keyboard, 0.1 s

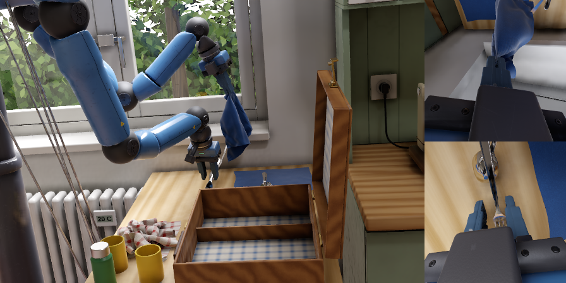R -67 614 1690, 9 95 30, 96 0 -30, 30. L 20 353 1783, 37 93 8, -85 30 43, 2. Base. Camera 659, -3 28 96, 100 10 0

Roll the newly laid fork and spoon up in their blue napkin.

R> f3 L> x2
